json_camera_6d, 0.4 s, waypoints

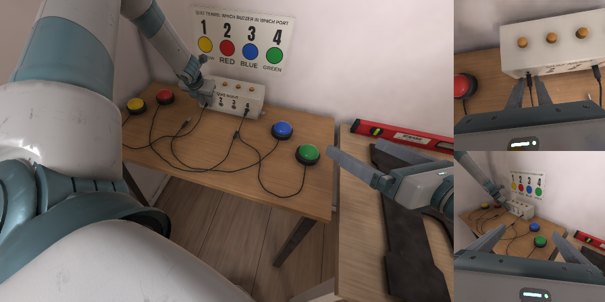R 290 -6 473, -29 -42 86, 96 -12 26, 128. L -90 -214 941, 15 22 96, 95 25 -21, 28. Base. Camera 640, 0 -64 -77
{"right": {"position": [0.290, -0.006, 0.473], "rotation": [0.004, -0.900, -0.435, 0.957, -0.123, 0.264], "gripper": 0.128}, "left": {"position": [-0.090, -0.214, 0.941], "rotation": [0.287, -0.943, 0.168, 0.946, 0.250, -0.207], "gripper": 0.028}, "base": [0.000, 0.000, 0.000]}

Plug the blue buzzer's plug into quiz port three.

{"right": {"position": [0.290, -0.007, 0.474], "rotation": [0.003, -0.901, -0.433, 0.957, -0.123, 0.263], "gripper": 0.128}, "left": {"position": [-0.100, -0.215, 0.909], "rotation": [0.294, -0.941, 0.168, 0.943, 0.257, -0.212], "gripper": 0.028}, "base": [0.000, 0.000, 0.000]}
